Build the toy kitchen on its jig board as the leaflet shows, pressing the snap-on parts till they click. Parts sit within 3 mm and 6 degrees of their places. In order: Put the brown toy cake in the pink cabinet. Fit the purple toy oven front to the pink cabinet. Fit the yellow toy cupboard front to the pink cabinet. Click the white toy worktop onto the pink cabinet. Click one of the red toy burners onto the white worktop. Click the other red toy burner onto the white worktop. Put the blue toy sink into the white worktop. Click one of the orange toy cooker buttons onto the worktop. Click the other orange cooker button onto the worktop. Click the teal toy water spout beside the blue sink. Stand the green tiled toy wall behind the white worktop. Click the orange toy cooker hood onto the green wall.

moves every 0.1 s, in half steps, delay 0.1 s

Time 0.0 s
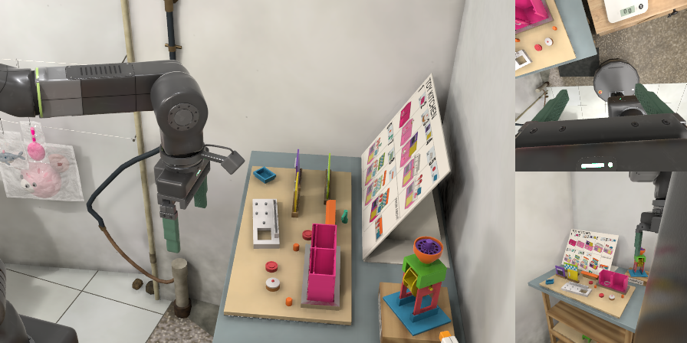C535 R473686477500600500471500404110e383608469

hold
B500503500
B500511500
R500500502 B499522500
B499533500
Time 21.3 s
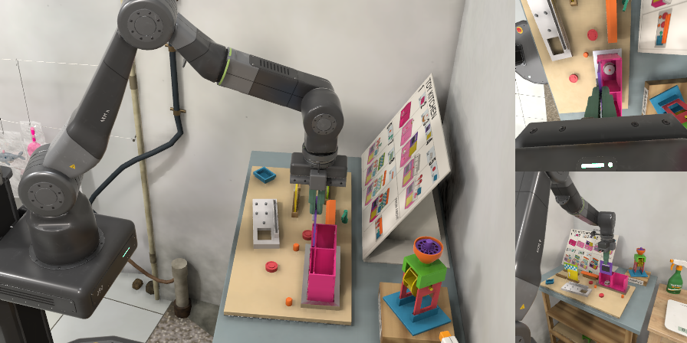C535 R533727538500600500599500490003e460626550

R504510501
hold
R504504501
hold
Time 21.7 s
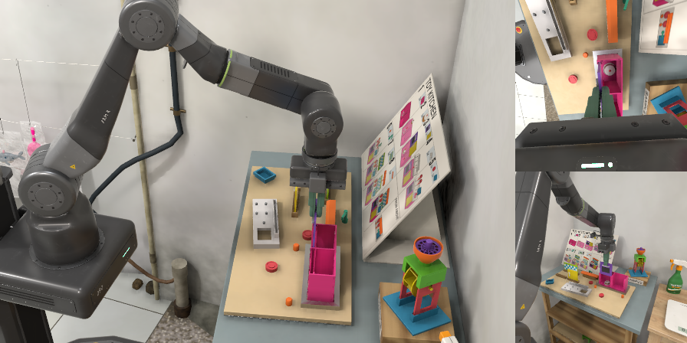C535 R533728538500600500599500490003e460627550

hold
R504522501
R504544501
R504560501
R505562503
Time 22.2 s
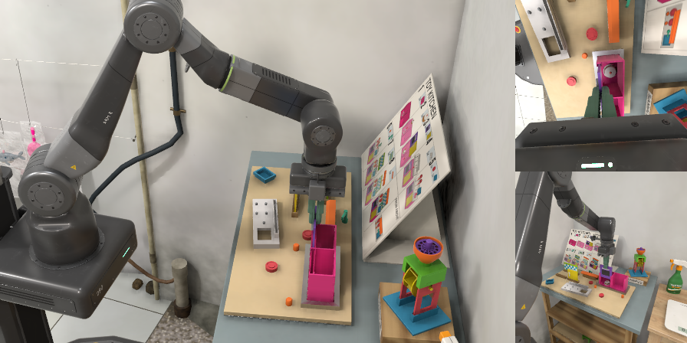C535 R533734538500600500599500490003e463628550

R505554503
R504540501
R504528501
R504520501
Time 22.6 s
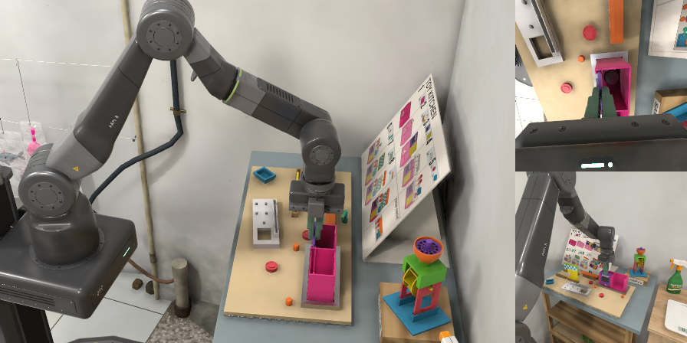C535 R533744538500600500599500490003e468632550

hold
hold
hold
R504502501500500500510
R504504501500500500509
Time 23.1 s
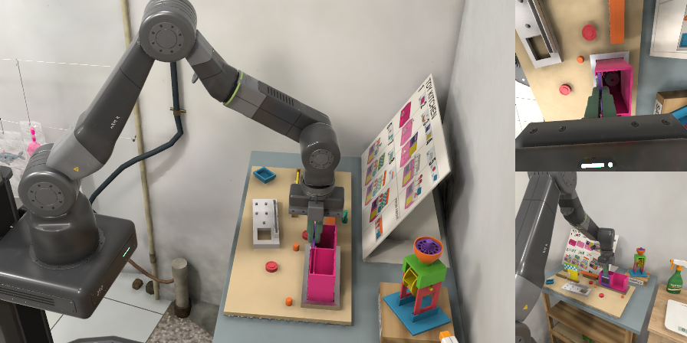C535 R533746538500600500599500490003e469633550

hold
hold
R504502501
hold
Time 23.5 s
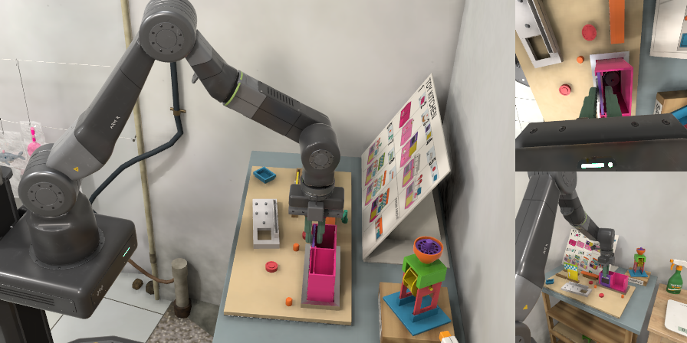C535 R533746538500600500599500490012e469633550

hold
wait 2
R504480501
R505454503500500500508
R503432514
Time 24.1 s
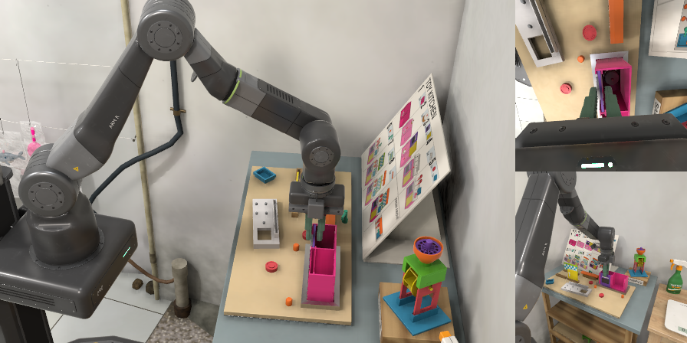C535 R533743538500600500599500490012e468632550

R499426533
R496454564
R492492592
R491518605
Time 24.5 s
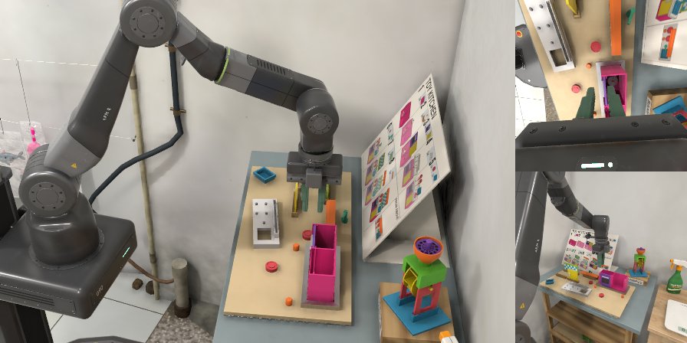C535 R531731548501600500599499490020e460627553

R490524607
R489528605
R489528605
R492528600
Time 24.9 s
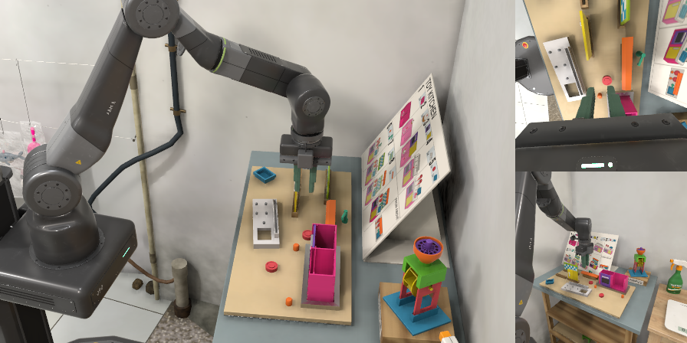C535 R528736570500600500599500490020e459627564

R492526590
R495526567
R498524544
R501516520
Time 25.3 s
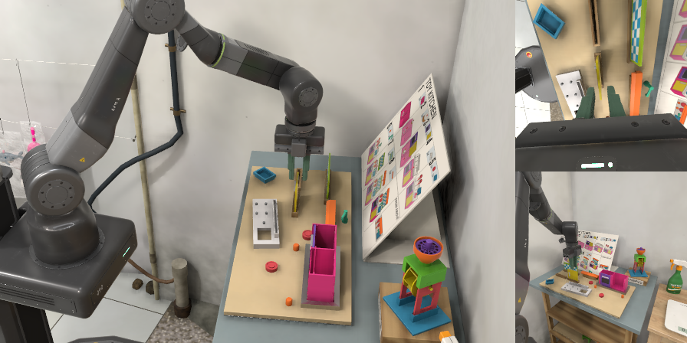C535 R526741587500600500599500490020e459629573

hold
hold
R504502501
R504506501
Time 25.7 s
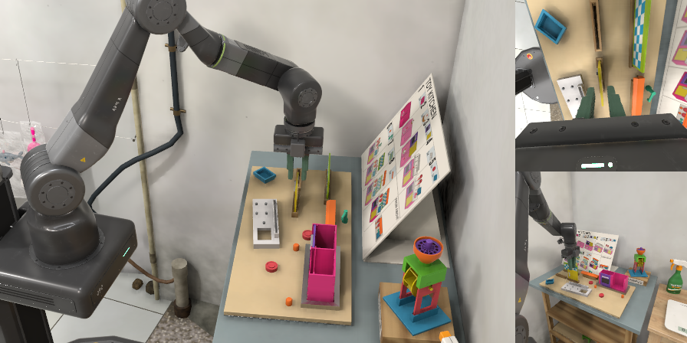C535 R526742589500600500599500490020e460630574

R504520501
R504532501
R504536501
R502530502500498500500
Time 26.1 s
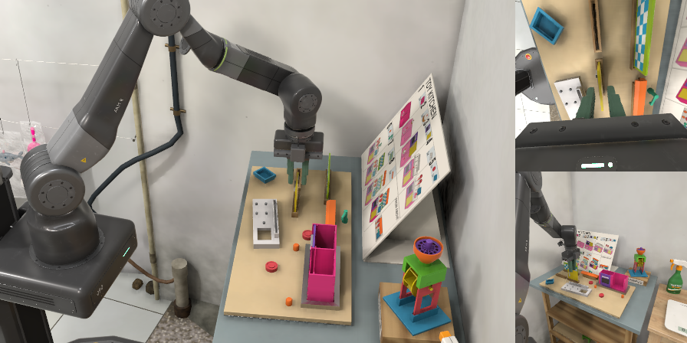C535 R526746589500600500599500490020e462631575

R502518502
hold
hold
R504504499500500500480
hold
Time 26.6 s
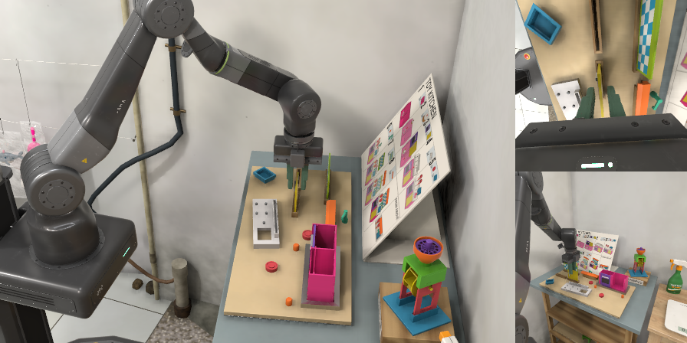C535 R526749589500600500600500491020e463633576

hold
R502502502
hold
hold
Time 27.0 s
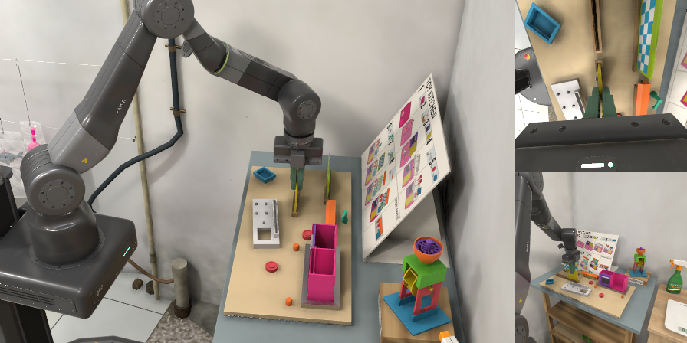C535 R526749589501600500600500491003e463633576

R504502501
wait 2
R504480501
R504454501
R504428499
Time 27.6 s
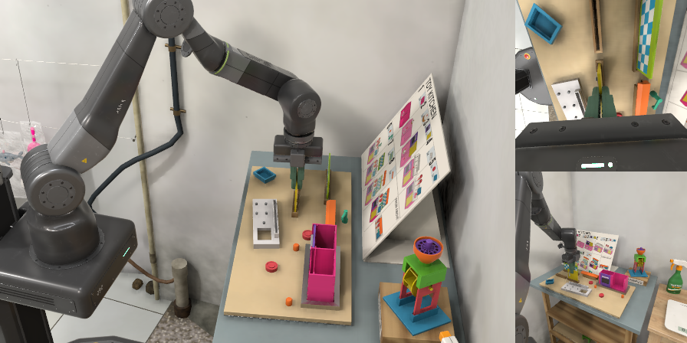C535 R526747589500600500600500490003e462632575

R504414491
R506418464
R509436432498500502500
R512464409
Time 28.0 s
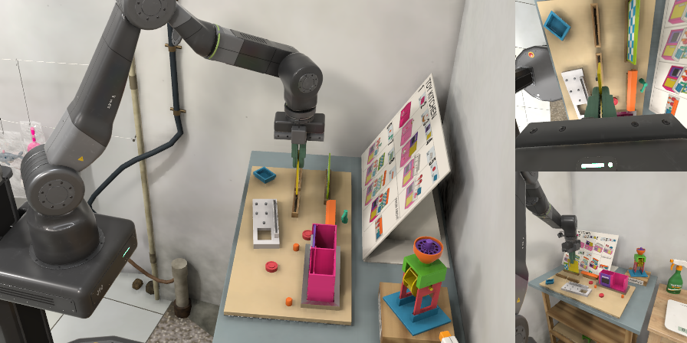C535 R526730585501600500600499490003e455626570

R512488399
R510498393
R512498393
R512498393
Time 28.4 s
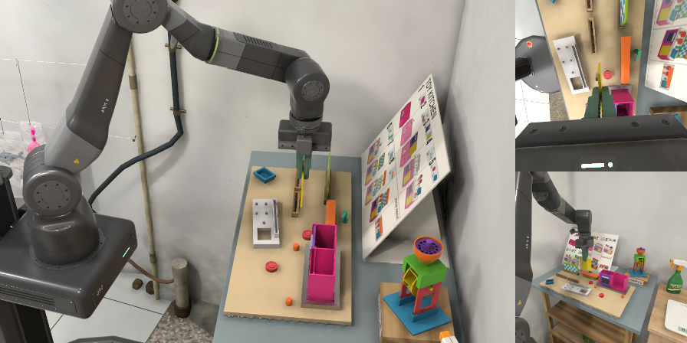C535 R528725564500600500600500490003e454624561

R513498394
R513498394
R513498394
R512500399
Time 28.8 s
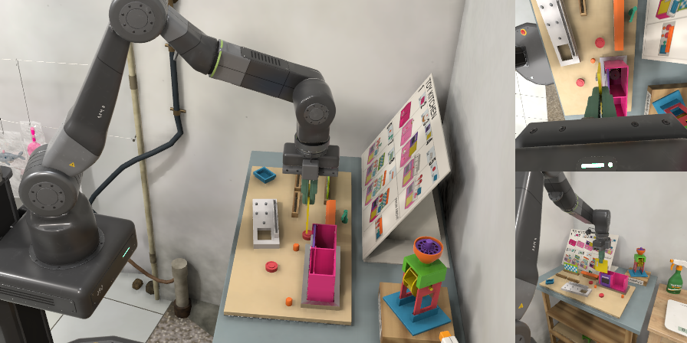C535 R529724540500600500600500491003e456624551

R510504409
R510514434
R509518459
R506514482
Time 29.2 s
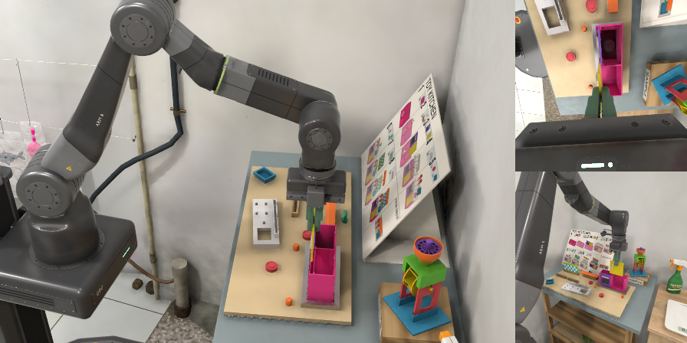C535 R530725521500600500600500491003e459626543

hold
hold
hold
hold
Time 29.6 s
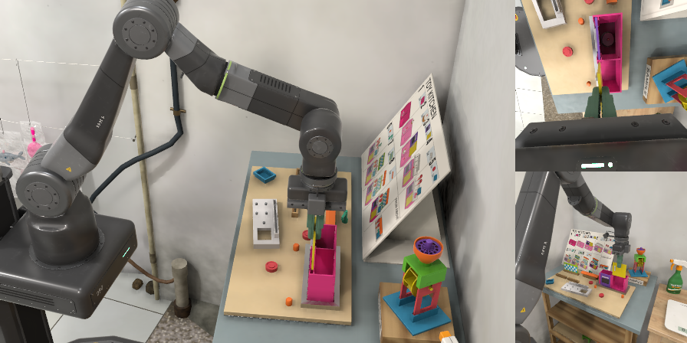C535 R531726518500600500600500491003e460627542

R504508501500502500500
R504512499
R504512499
R504510501
R505510503
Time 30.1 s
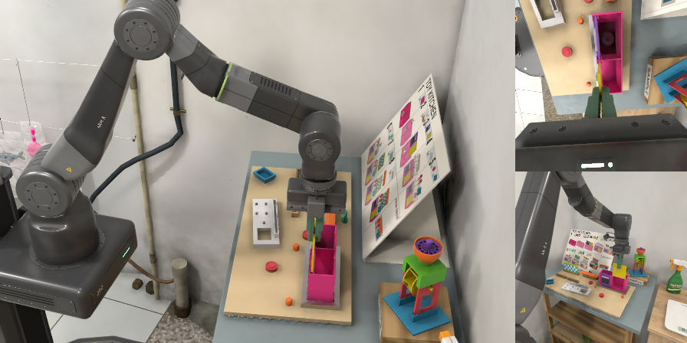C535 R531728518500600500599500490003e461627542

R504512501
R504510501
hold
hold
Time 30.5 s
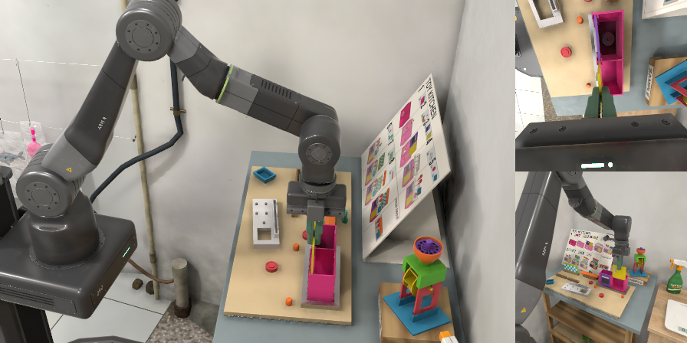C535 R531730518500600500599500490003e462628542

R504522501
R504544501
R504560501
R504562501
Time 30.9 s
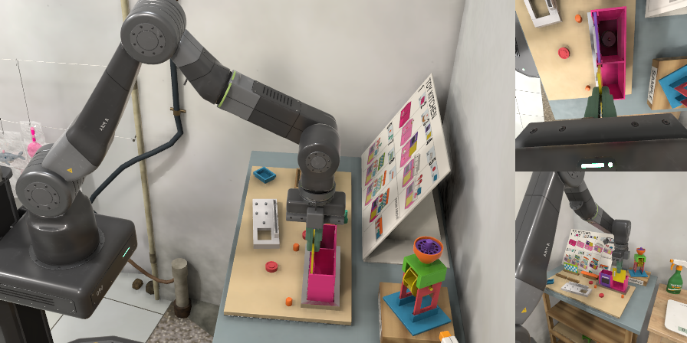C535 R530736518500600500599500490003e463629541

R504552501
R504540501
R504528501
R504520501
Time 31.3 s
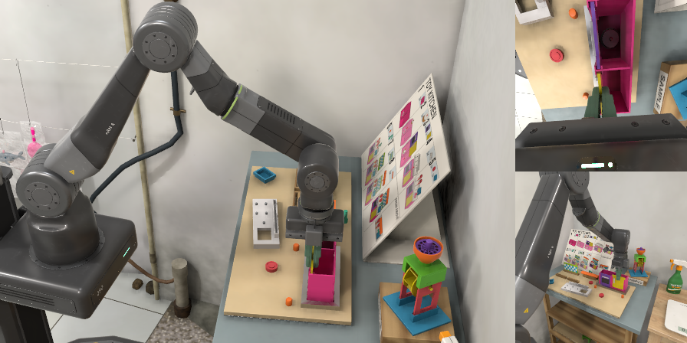C535 R530746518500600500599500490003e468633541

R504510501
hold
hold
R504502501502500500510
R504502501502500500509
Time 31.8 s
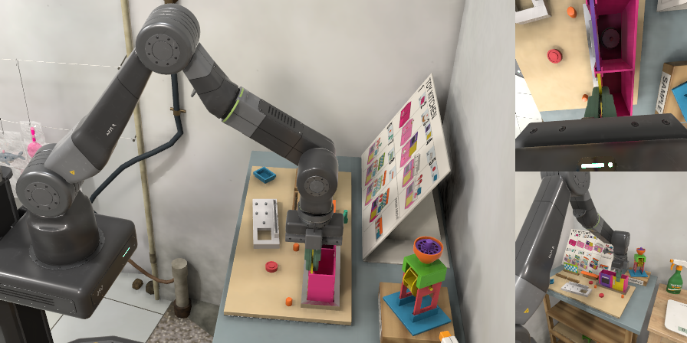C535 R530748518500600500599500490003e469634541

hold
hold
hold
hold
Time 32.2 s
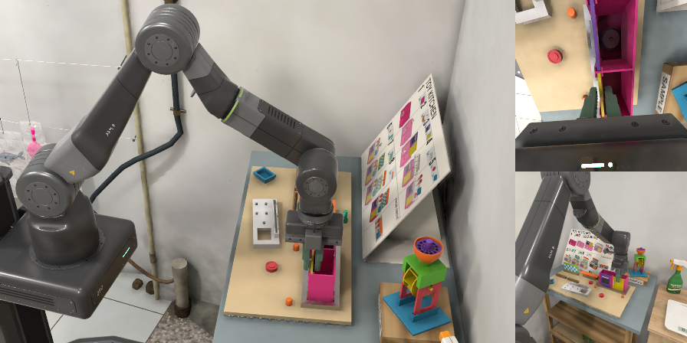C535 R530748518501600501599500490012e469634540

hold
hold
R504480501
R504452501
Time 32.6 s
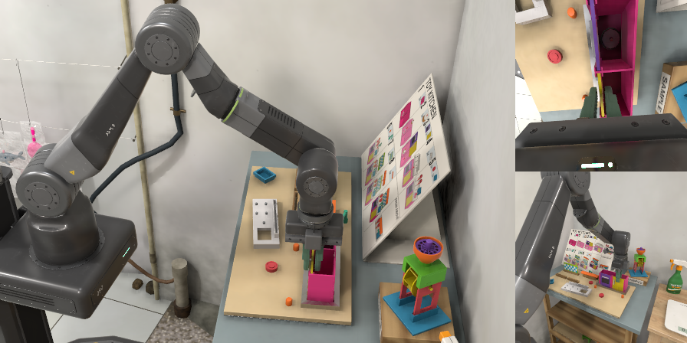C535 R530747518500600501599500490012e469634540

R503426505
R499416515498500500540
R486444544498498500540
R472484576500494502540
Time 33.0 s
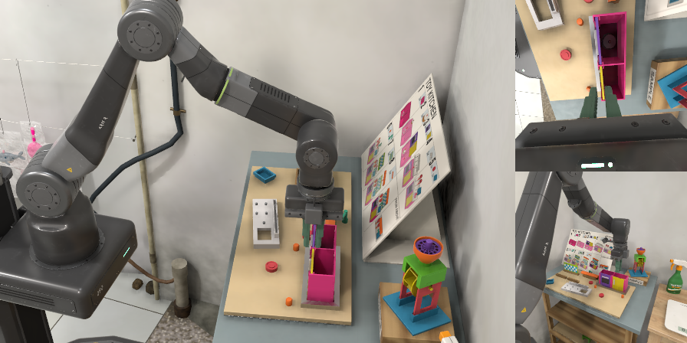C535 R530731520501600500599499490012e462628542

R466522592500494502540
R464542592500494500531
R462550593500494500500
R462550593500494502500
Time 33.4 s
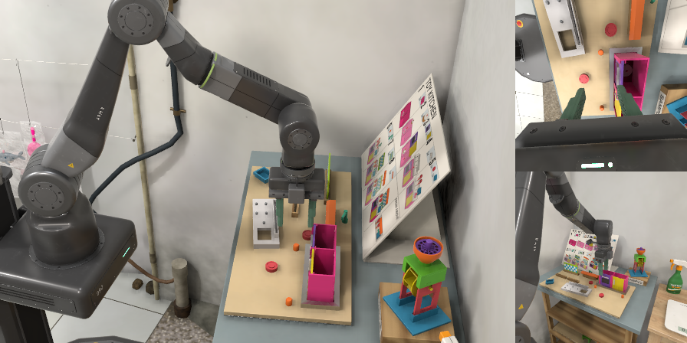C535 R521736540501600500600499495052e456624550

R462550593500494502500
R464550592500494500500
R465548590502494500500
R469546581502494502500
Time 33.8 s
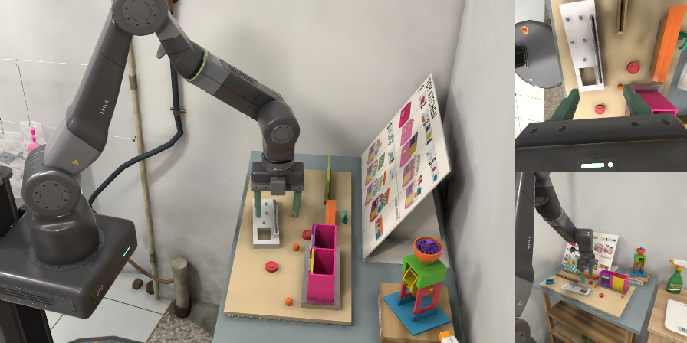C535 R512746560500600499600499499072e455624560

R478540558500496502500
R488534538500498500500
R496520519
hold
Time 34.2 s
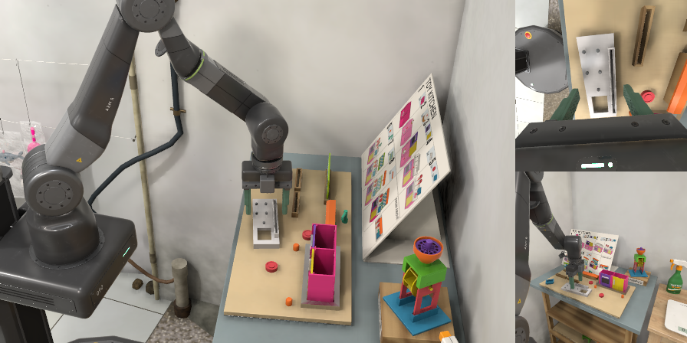C535 R507754571500600500600500502072e456626567

R502502502
hold
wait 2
R504522501
R504542501
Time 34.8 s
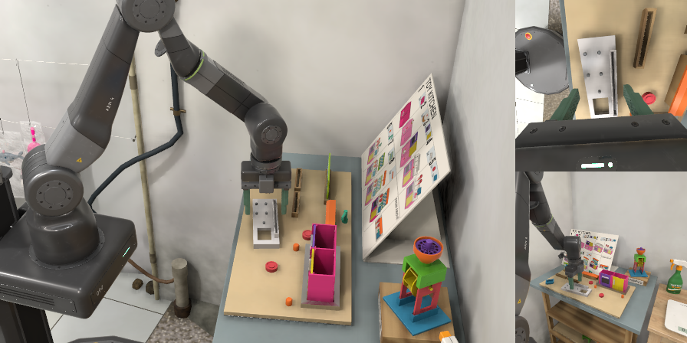C535 R507754571500600500600500502072e456626568

R504546501
R504538501
R502522500
R502508502
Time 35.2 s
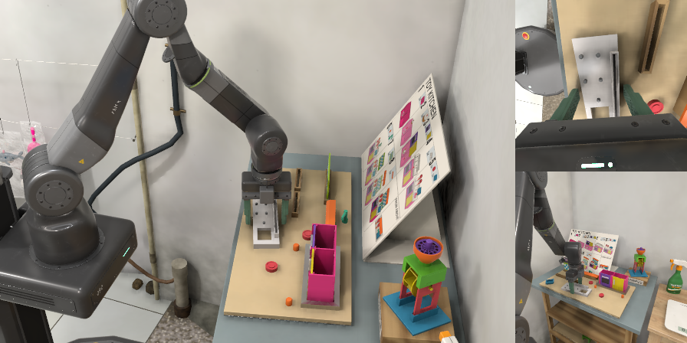C535 R507762571500600500600500502072e462630569

hold
R504504501500498500460
R504504499500498500460
R504502499500500500460
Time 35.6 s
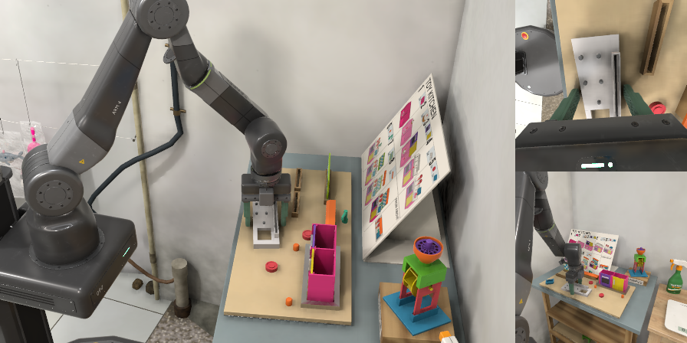C535 R507763571500600500600500502072e462630570

R502502502
R502502502500500502460
R504504501498500502490
R504504501498500500490
